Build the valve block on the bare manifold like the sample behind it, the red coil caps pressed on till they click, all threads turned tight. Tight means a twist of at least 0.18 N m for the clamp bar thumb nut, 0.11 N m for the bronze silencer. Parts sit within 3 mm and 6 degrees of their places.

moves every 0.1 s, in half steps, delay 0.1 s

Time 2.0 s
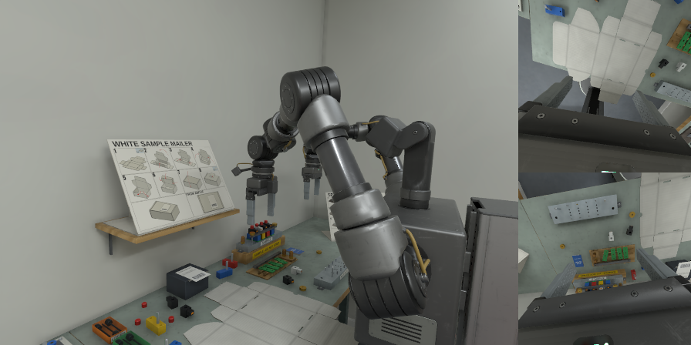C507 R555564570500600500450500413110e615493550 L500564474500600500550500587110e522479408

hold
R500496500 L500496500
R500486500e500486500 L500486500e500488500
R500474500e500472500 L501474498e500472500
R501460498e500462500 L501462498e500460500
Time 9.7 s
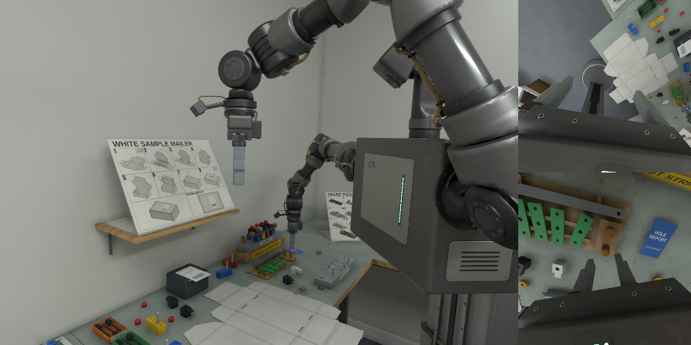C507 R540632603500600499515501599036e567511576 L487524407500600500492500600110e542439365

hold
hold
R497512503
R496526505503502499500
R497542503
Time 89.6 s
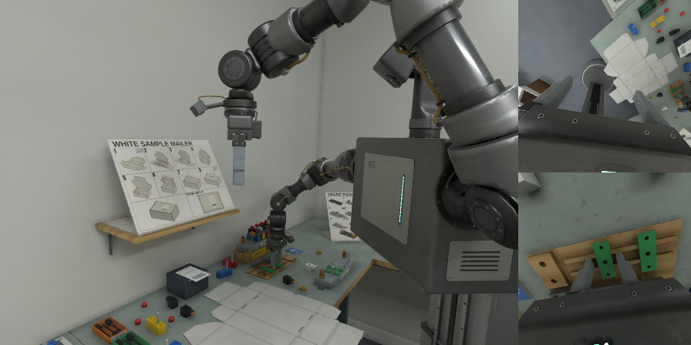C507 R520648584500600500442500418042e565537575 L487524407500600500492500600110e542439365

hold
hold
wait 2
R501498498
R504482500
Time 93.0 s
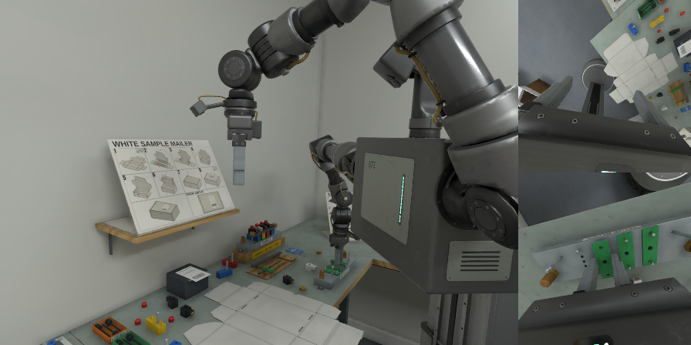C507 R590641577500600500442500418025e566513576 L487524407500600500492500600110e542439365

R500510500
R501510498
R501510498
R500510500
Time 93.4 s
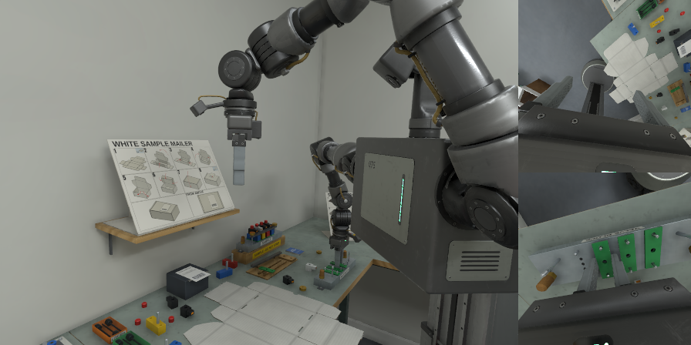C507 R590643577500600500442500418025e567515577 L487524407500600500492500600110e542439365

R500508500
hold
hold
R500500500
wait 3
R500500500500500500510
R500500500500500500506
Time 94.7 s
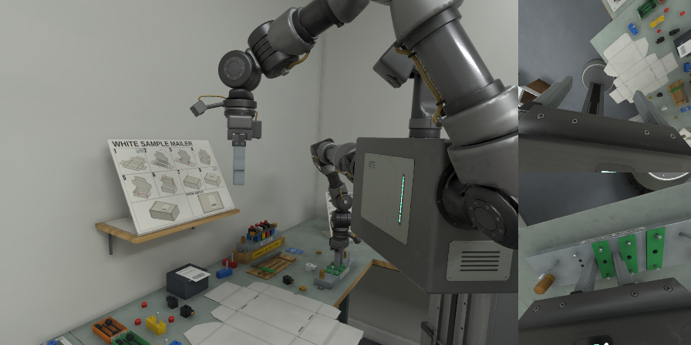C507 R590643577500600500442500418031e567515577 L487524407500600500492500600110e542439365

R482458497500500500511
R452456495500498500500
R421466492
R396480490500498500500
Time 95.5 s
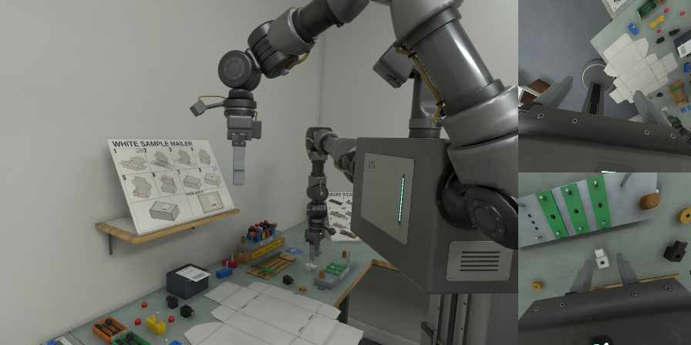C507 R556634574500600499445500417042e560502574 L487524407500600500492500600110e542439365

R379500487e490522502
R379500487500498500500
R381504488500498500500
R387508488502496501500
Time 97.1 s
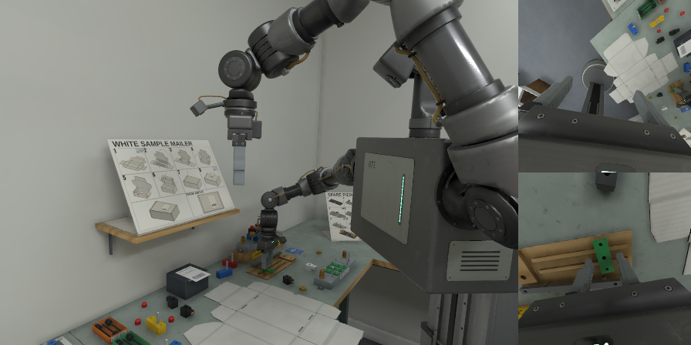C507 R509644570500600500448500415042e564548572 L487524407500600500492500600110e542439365

R501518503
R501516503501500498500
R500510500
R500504500500500500477
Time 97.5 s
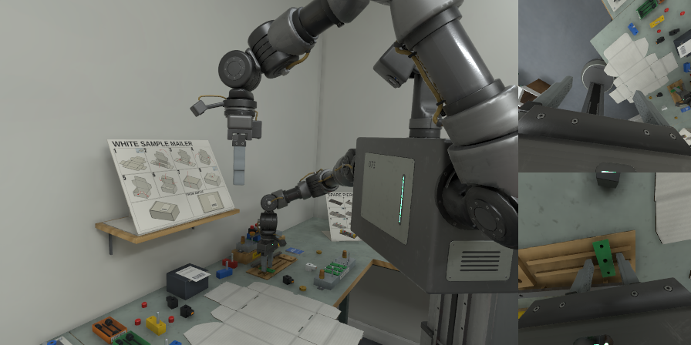C507 R510648570501600500448500415042e563551571 L487524407500600500492500600110e542439365

hold
hold
R501498498
R501496498
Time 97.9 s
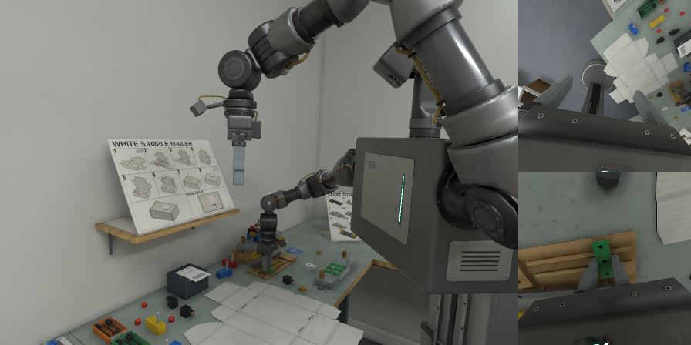C507 R510648570500600500448500415025e563551571 L487524407500600500492500600110e542439365

R506482501500494500500
R516466503500484500500
R540464509500460500500
R566472513500434500500
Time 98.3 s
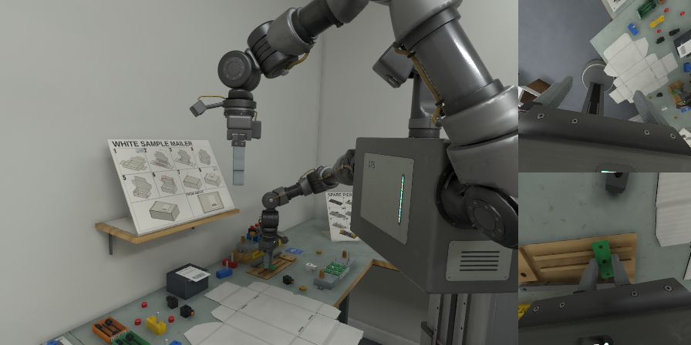C507 R513643571500600501460501408025e565542574 L487524407500600500492500600110e542439365

R582482516500416500500
R588488512498410499500e452354499
R588490512496408498500
R591490517498406499500
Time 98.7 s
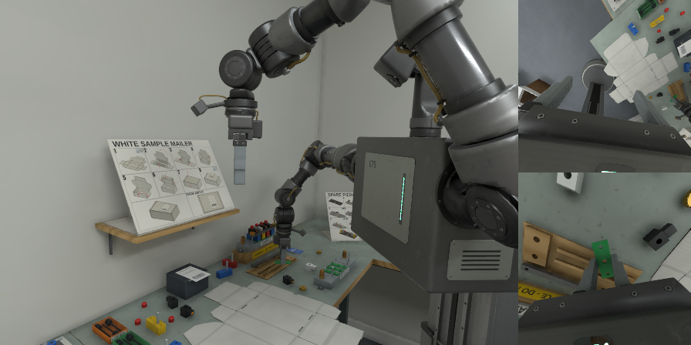C507 R532640574501600500523500403025e559514575 L487524407500600500492500600110e542438365

R591490517499408502500
R591490517499408502500
R591490517500406500500
R591492517500406500500
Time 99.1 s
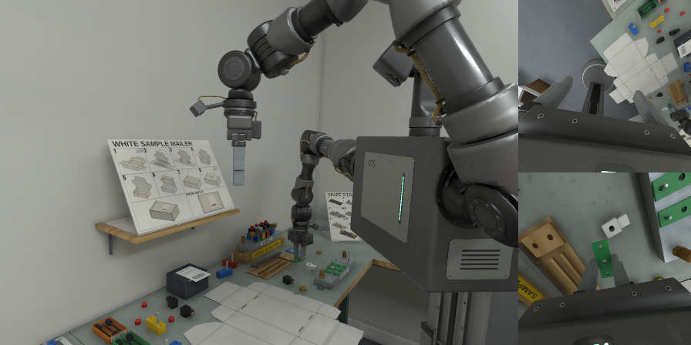C507 R551638577501600500579499438025e555505573 L487524407500600500492500600110e542438365

R591492517500406500500
R589492517500408500500
R589492517500408500500
R591492516500406500500e501520503
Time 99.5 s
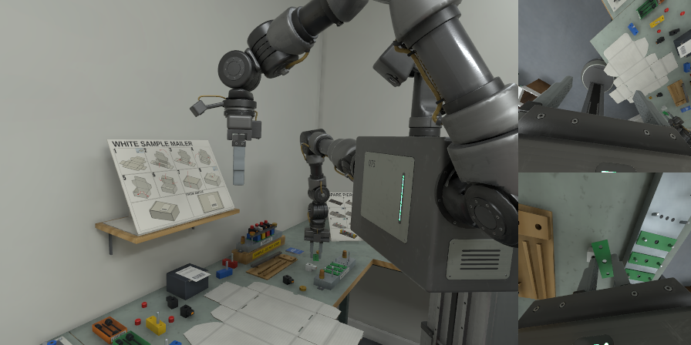C507 R570636581501600500600499501025e555505573 L487524407500600500492500600110e542438365

R591490516499404502500
R591492517500406500500
R584496517500414500500
R573504512500424500500
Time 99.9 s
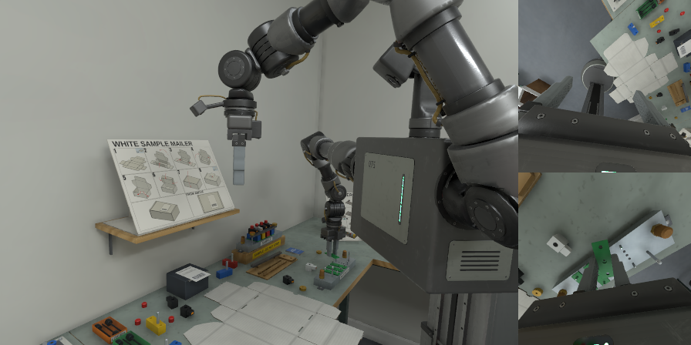C507 R588634584501600500578499563025e558511575 L487524407500600500492500600110e542438365

R551512507500446500500
R531518505500468500500
R512514503500486500500
hold
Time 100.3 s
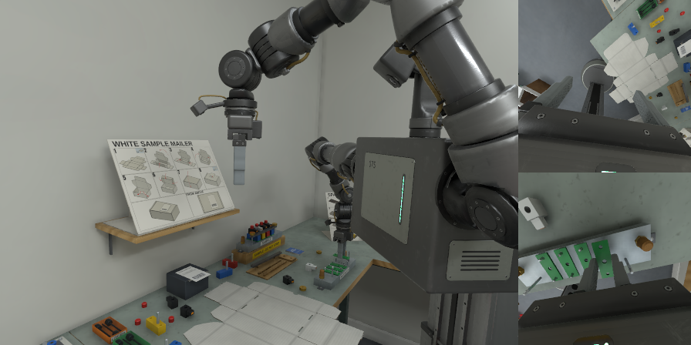C507 R596637585500600500558500582025e563516576 L487524407500600500492500600110e542438365

hold
hold
hold
R502500501
R503502499500498500500
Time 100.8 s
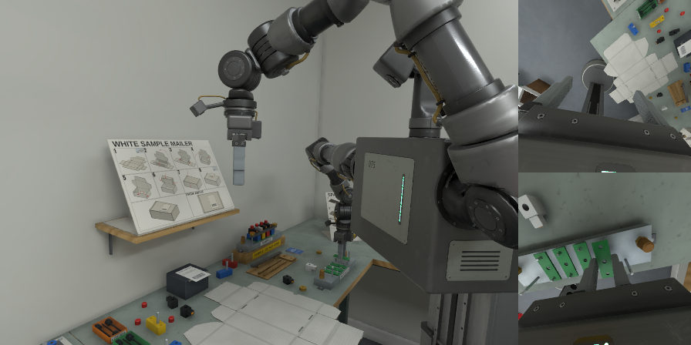C507 R596637585500600500558500582025e563516576 L487524407500600500492500600110e542438365

R503504499
R503508499
R501510498
R501512498
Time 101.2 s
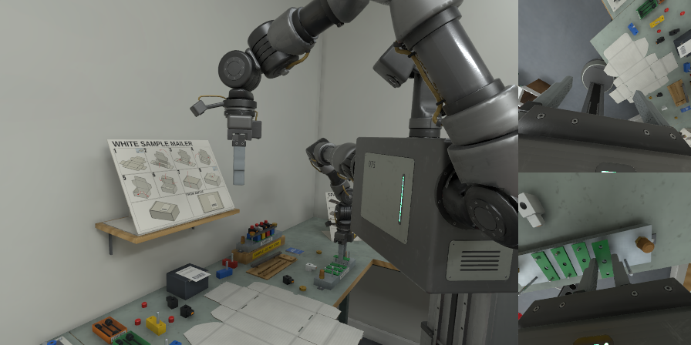C507 R596639585500600500557500582025e564517576 L487524407500600500492500600110e542438365

R500512500
R498512499
R498510499
R500510500
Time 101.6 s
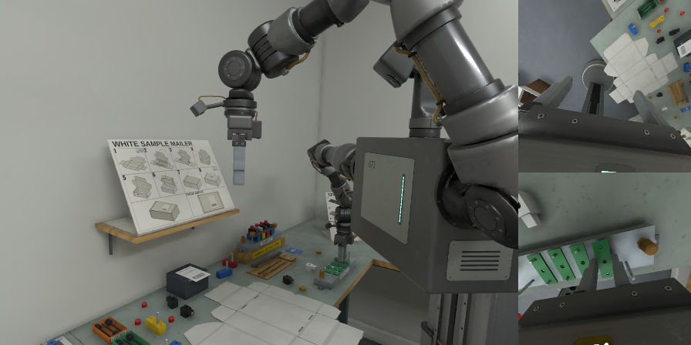C507 R596641585500600500557500582025e565518576 L487524407500600500492500600110e542438365

R502510501
R501512498
R501508498
R500504500
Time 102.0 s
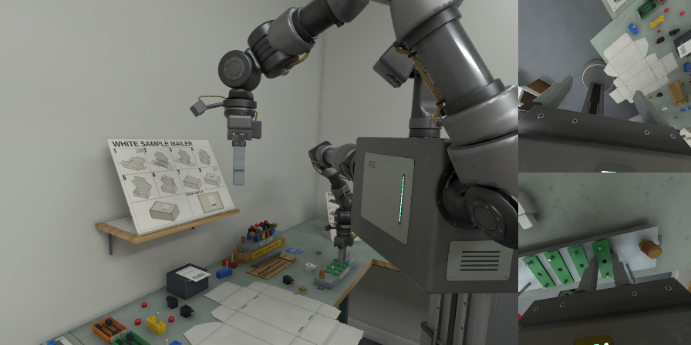C507 R596644585500600500557500582025e566520577 L487524407500600500492500600110e542438365

hold
hold
R500500500500500500510
R500500500500500500506
hold
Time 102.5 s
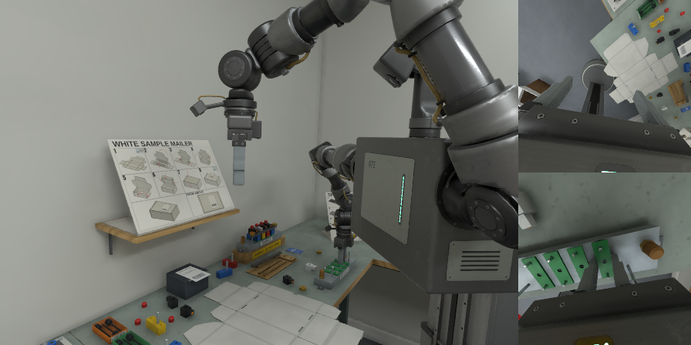C507 R596644585500600500557500582026e567520577 L487524407500600500492500600110e542438365

hold
R500488500
R500470500
R487458499501510503511
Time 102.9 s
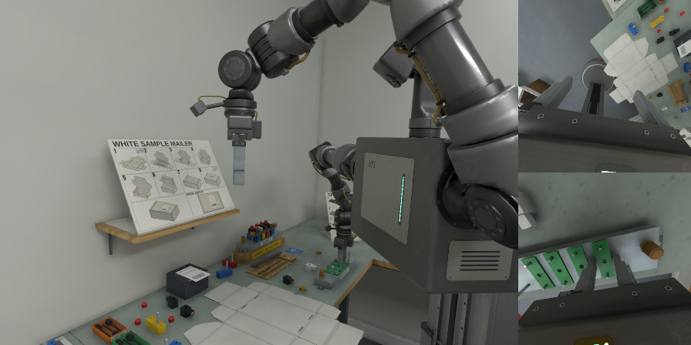C507 R596642586500600500557500582031e565518576 L487524407500600500492500600110e542438365

R465460496502526505500
R433472495503546508500
R404484495503566512500
R386492496502580516500
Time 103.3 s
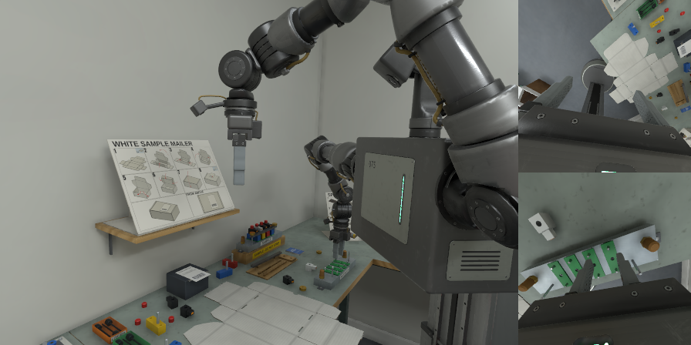C507 R587635585496600503575501566042e559511575 L487524407500600500492500600110e542438365

R376494494499588517500
R372494493497592518500
R372494493496590520500e486472492
R374494493493590521500e492480494
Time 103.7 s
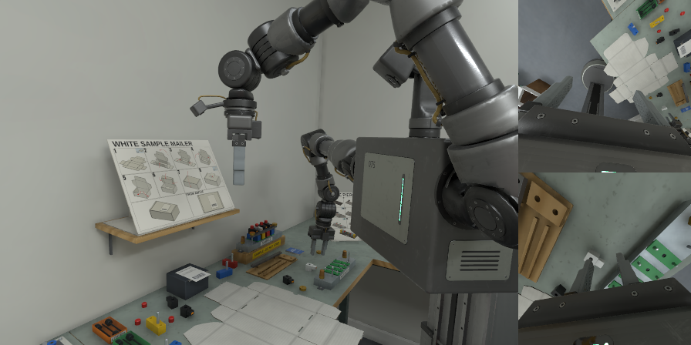C507 R561634584487599507599513509042e555504573 L487524407500600500492500600110e542439365

R374494493490590522500e497486497
R373494495490590524500e500498500
R373494495487588525500
R376494494484586526500
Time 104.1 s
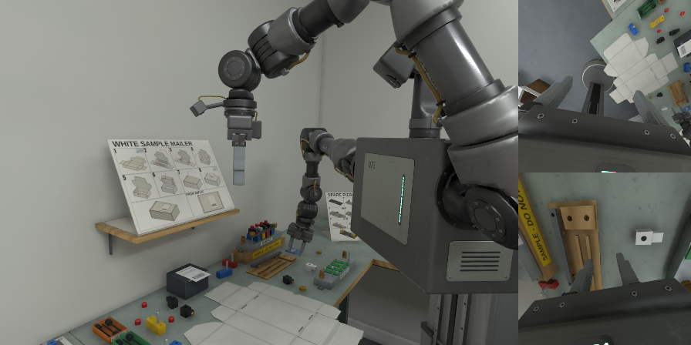C507 R534633583477596513581527447042e555503573 L487524407500600500492500600110e542438365

R374494493482586527500
R372492493481586529500
R372492494478586530500
R373492495476584531500
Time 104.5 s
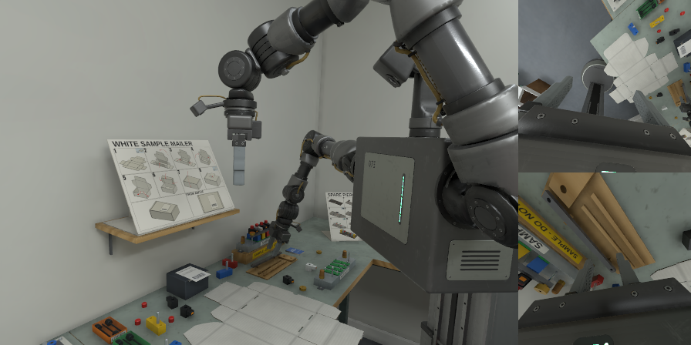C507 R508632582467593518528528408042e560513575 L487524407500600500492500600110e542438365

R373494495475584533500
R382496495476576531500
R402502495477564527500
R426510494482548521500
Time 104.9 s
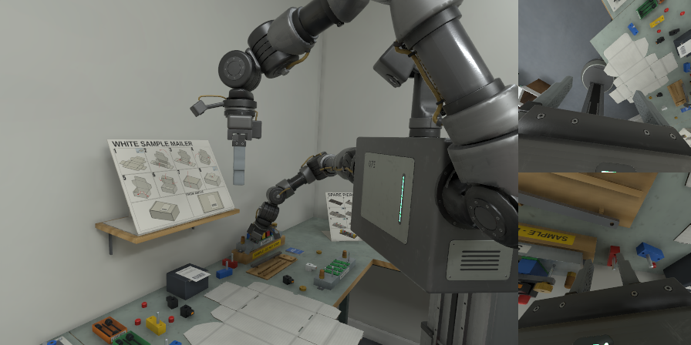C507 R482631582459588523469510406042e564541574 L487524407500600500492500600110e542438365

R454518495488528512500
R477518497495514507500
hold
hold
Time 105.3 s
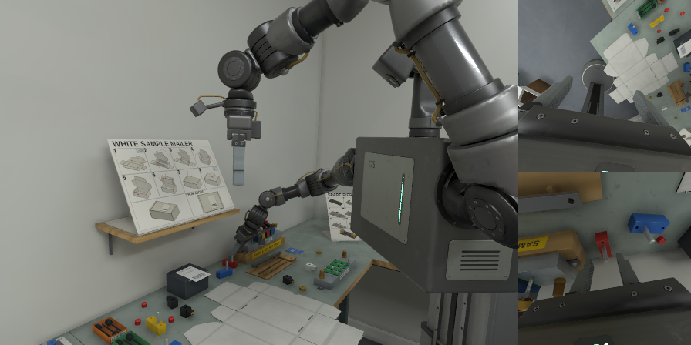C507 R473634581456587525450500413042e562551571 L487524407500600500492500600110e542438365

hold
hold
R492514503
R483532508
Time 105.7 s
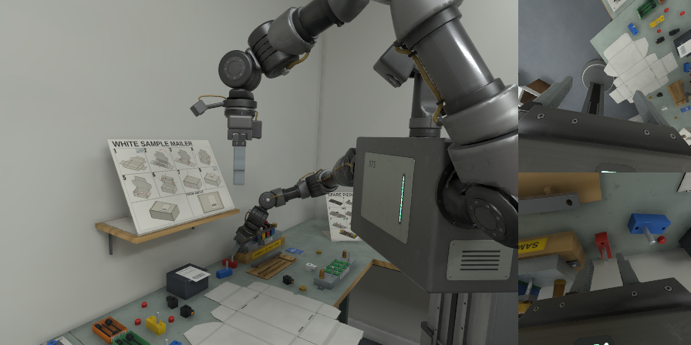C507 R473634581456586525451500413042e562552571 L487524407500600500492500600110e542438365

R475552513
R471560518
R475552513
R481534509
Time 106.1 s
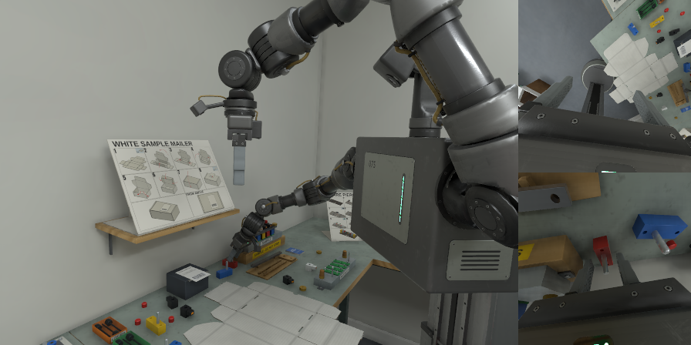C507 R468645584456587525451500413042e557562565 L487524407500600500492500600110e542438365

R491516505
R499504502500500500478
hold
hold
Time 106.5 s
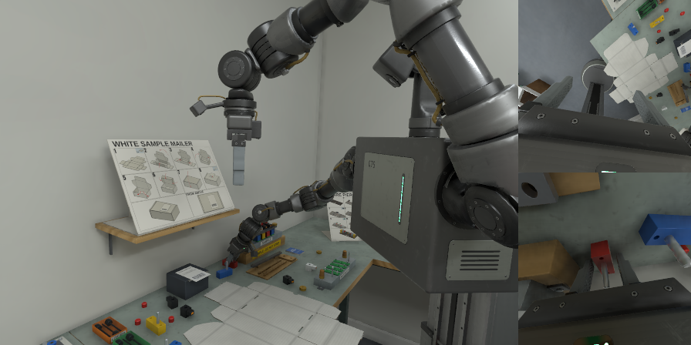C507 R467648585456587525451500413041e555564564 L487524407500600500492500600110e542438365

hold
hold
hold
R501496498500500500494
R509482495
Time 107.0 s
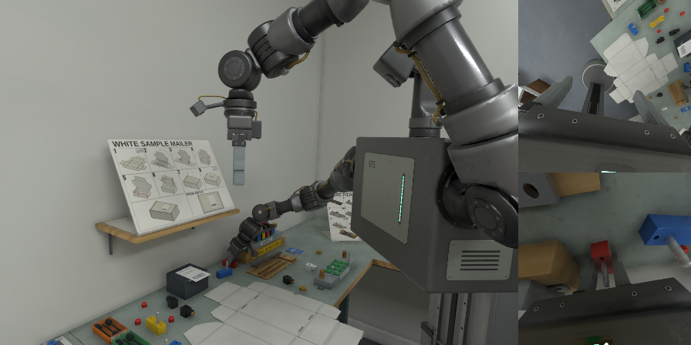C507 R467648585456587525451500413025e555564564 L487524407500600500492500600110e542438365

R517464490
R523448486
R528440486501496498500
R541442492505482489500
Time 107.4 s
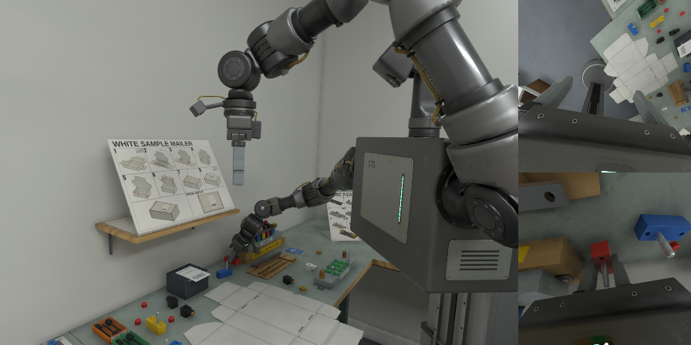C507 R470640583456586525451500413025e560556569 L487524407500600500492500600110e542438365

R557450494509466480500
R582464496511446470500
R606478496512428462500
R622490496513416460500
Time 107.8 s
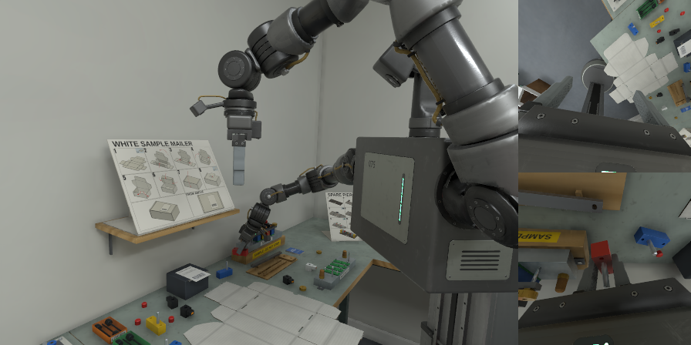C507 R484632582464591519479512403025e564536575 L487524407500600500492500600110e542438365

R626498496510412461500
R627500494505412463500
R622500494500412465500
R624500495496410468500
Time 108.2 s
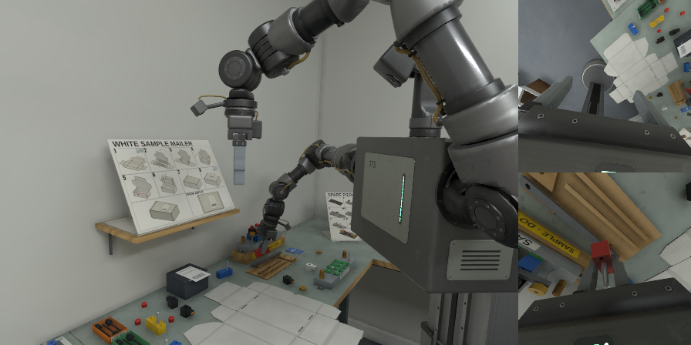C507 R510631580482598508544515411025e559511575 L487524407500600500492500600110e542438365

R623500497493410471500
R623498497488410473500
R622498496484412476500
R622498494480412480500
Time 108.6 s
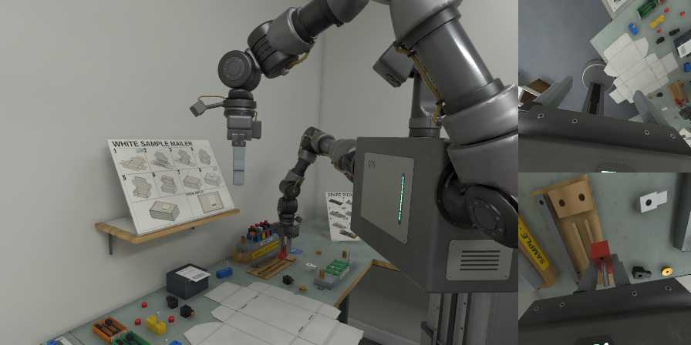C507 R535631579502600495590496457025e555502573 L487524407500600500492500600110e542438365

R622498494475412483500
R622496494471412485500
R622496496468412488500
R620496495463414490500
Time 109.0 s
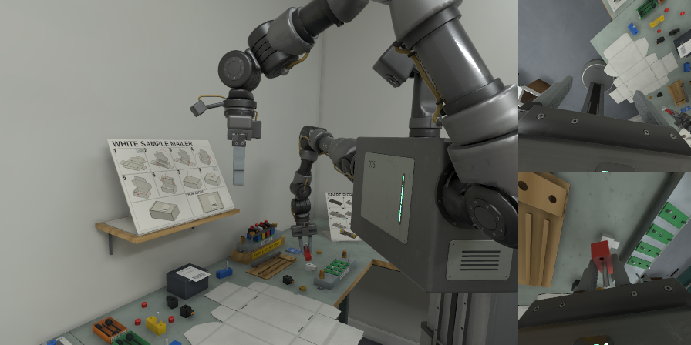C507 R561631578520597484596483521025e553502572 L487524407500600500492500600110e542438365

R618498494460418491500
R606502496461426494500
R589510497466440498500
R558518497477460499500
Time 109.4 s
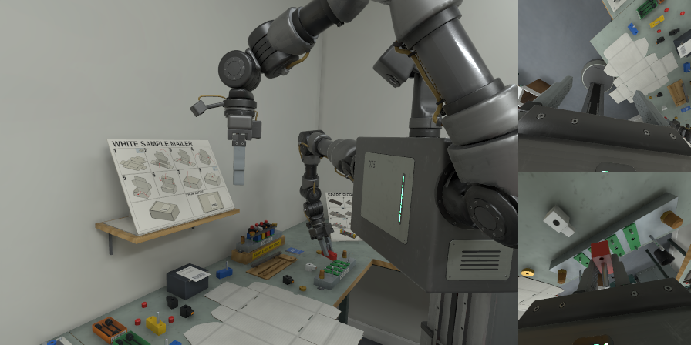C507 R584631577537589474569493572025e554508573 L487524407500600500492500600110e542438365

R534522497487478499500
R512514498494490499500
R503504499
hold
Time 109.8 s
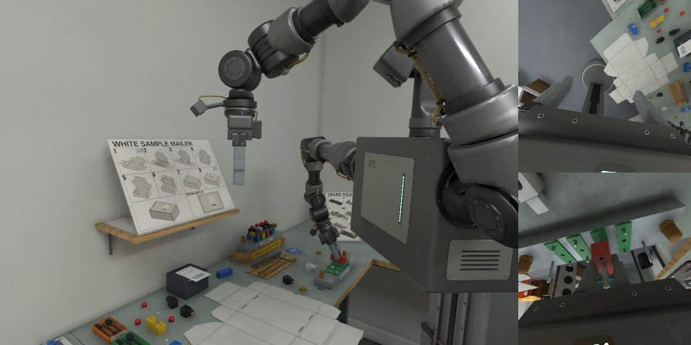C507 R590635576541587471557500582025e556513574 L487524407500600500492500600110e542438365

hold
hold
R500500500
hold
R500502500
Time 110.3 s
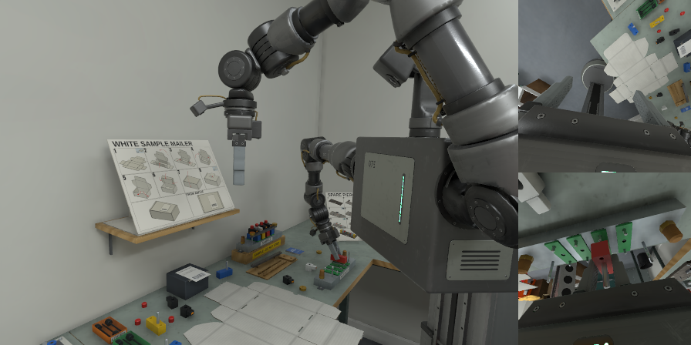C507 R590635576541587471557500582025e556513574 L487524407500600500492500600110e542438365

R500506500
R500510500
R500510500
R500510500
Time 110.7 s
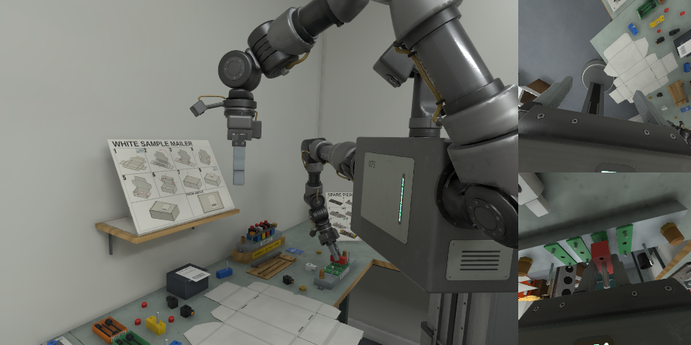C507 R590637576541586471558500582025e557515575 L487524407500600500492500600110e542438365

R500510500
R500510500
R501512498
R501510498
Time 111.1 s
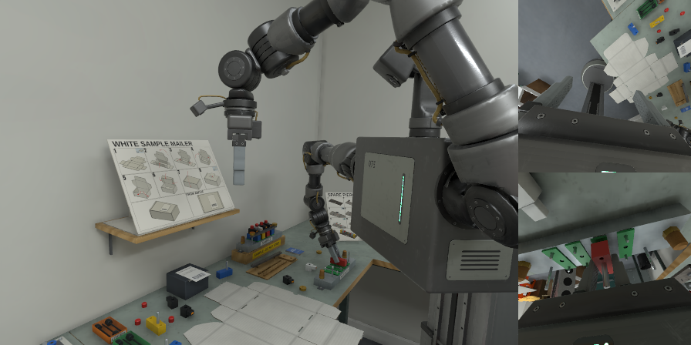C507 R590639577541586471558500582025e559517575 L487524407500600500492500600110e542438365

R500506500
R500498500
hold
hold
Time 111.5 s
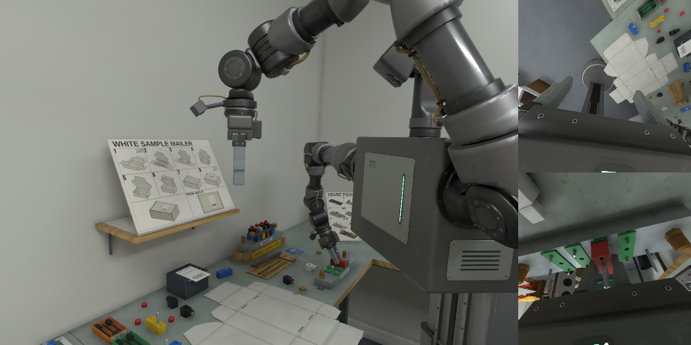C507 R591640576541587471558500582025e559517575 L487524407500600500492500600110e542438365

hold
hold
hold
R500500500500500500510
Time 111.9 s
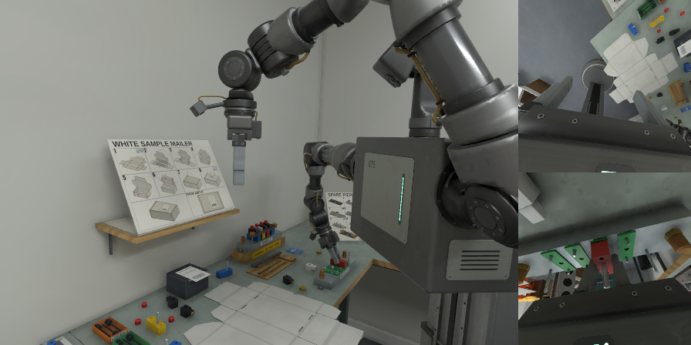C507 R591640576541587471558500582025e559517575 L487524407500600500492500600110e542438365

R498500499502500501506
hold
R500500500500500500500
hold
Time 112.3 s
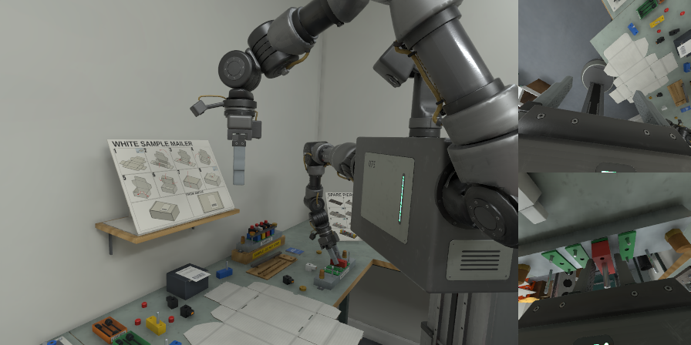C507 R590640576541587472558500582031e559517575 L487524407500600500492500600110e542438365

hold
R500498500
R494486504
R485468509
R478454515
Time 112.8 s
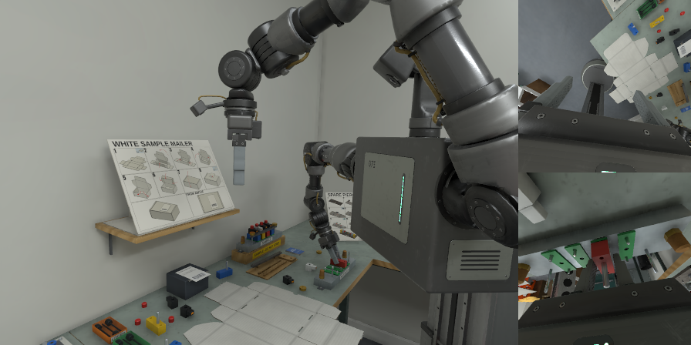C507 R590638577541587472558500582031e557515575 L487524407500600500492500600110e542438365

R475448513500500500511
R466448507502506501500
R455454498505516504500
R430470491508532508500
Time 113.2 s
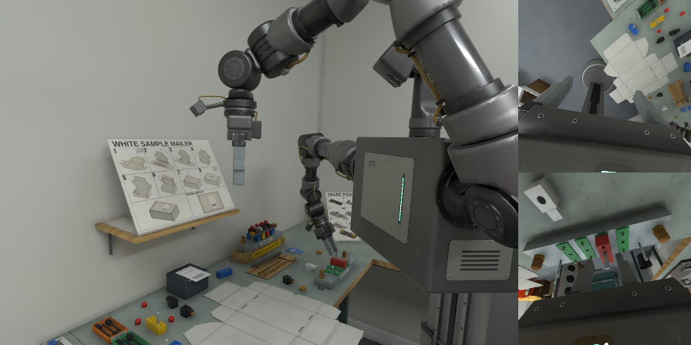C507 R583628579540587471560499580042e551505572 L487524407500600500492500600110e542438365

R401484488510546511500
R383494484508554512500
R375500483506556511500
R370502483504558511500
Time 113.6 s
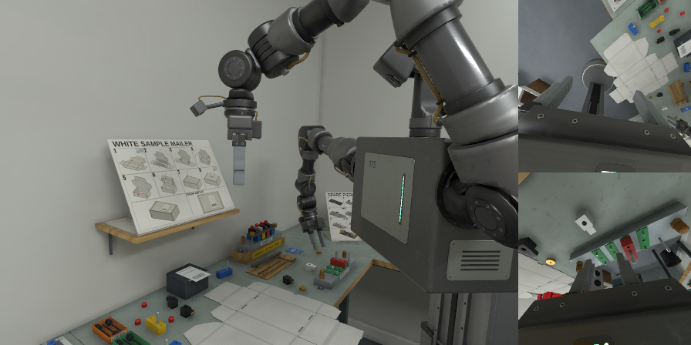C507 R562624577522592467583500556042e554500572 L487524407500600500492500600110e542438365

R372500484502560510500
R372498484498560510500
R370500483495560511500
R372500484492558509500
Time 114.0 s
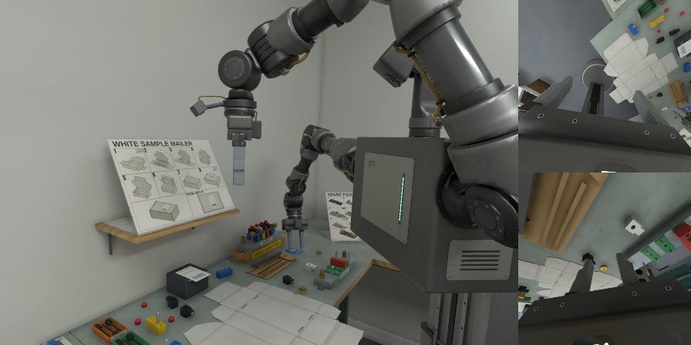C507 R535624574501593462599506516042e559504574 L487524407500600500492500600110e542438365

R372498484488558508500
R370498483483558508500
R370498483482558507500
R372502484480556506500
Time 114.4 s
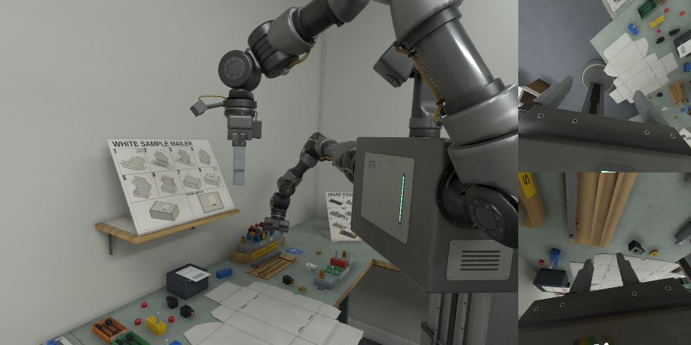C507 R508624570478588458596511473042e563516576 L487524407500600500492500600110e542438365

R373506486478554506500
R379516487476552505500
R386526486473546506500
R412540486479534504500
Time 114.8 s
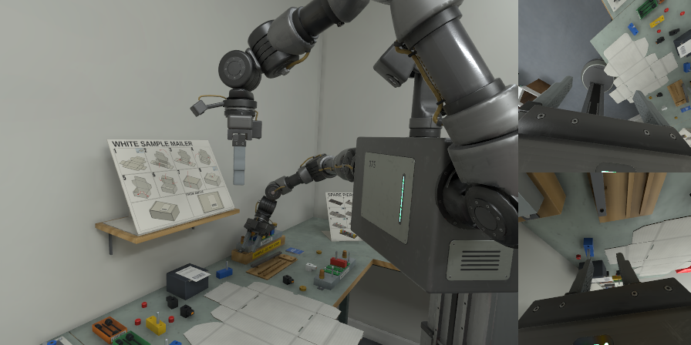C507 R482626568458579456578506437042e561543573 L487524407500600500492500600110e542438365

R441546490486522503500
R469538495493512501500
R490526498
R500512500
